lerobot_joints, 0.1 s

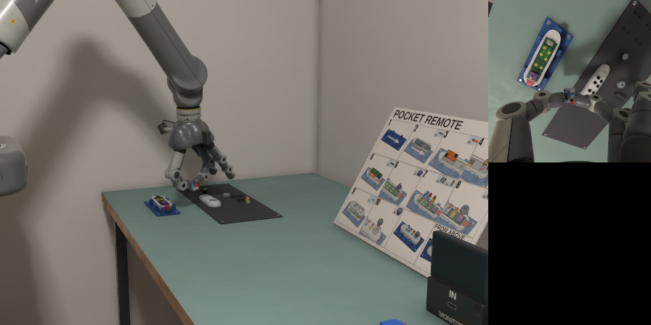R joints -13 32 1 111 0 37 -31, 571 147 58, 6 11 -99, 89 44 11, 13, tips 0 -20 158, 30 113 166, 0 16 160, -30 114 166. Torso joints 712. Camera 79 -1279 404, 40 90 -19, 91 -41 -1
{"j1.pos": -12.5, "j2.pos": 32.2, "j3.pos": 0.8, "j4.pos": 111.1, "j5.pos": 0.0, "j6.pos": 37.1, "j7.pos": -30.8, "grip.pos": 8, "thumb_x.pos": 0.0, "thumb_y.pos": -19.6, "thumb_z.pos": 157.6, "index_x.pos": 30.3, "index_y.pos": 113.0, "index_z.pos": 166.0, "middle_x.pos": 0.0, "middle_y.pos": 16.3, "middle_z.pos": 160.4, "ring_x.pos": -30.3, "ring_y.pos": 114.1, "ring_z.pos": 165.7, "t1.pos": 712.5}

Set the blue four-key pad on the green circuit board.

{"j1.pos": -20.0, "j2.pos": 28.9, "j3.pos": -3.2, "j4.pos": 118.0, "j5.pos": 5.3, "j6.pos": 30.8, "j7.pos": -13.5, "grip.pos": 0, "thumb_x.pos": 0.0, "thumb_y.pos": -17.8, "thumb_z.pos": 156.9, "index_x.pos": 30.3, "index_y.pos": 113.0, "index_z.pos": 165.9, "middle_x.pos": 0.0, "middle_y.pos": 14.3, "middle_z.pos": 159.1, "ring_x.pos": -30.3, "ring_y.pos": 114.3, "ring_z.pos": 165.5, "t1.pos": 712.5}
